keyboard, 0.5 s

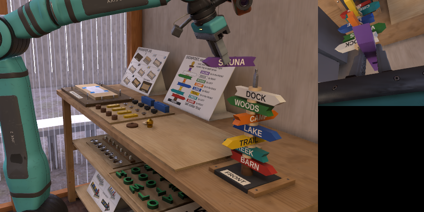R 180 108 931, 45 87 17, -36 0 93, 21. Camera 1288, 0 26 97, 100 -1 0

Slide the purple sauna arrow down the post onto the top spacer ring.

> d41 r2 s28 q5 x21
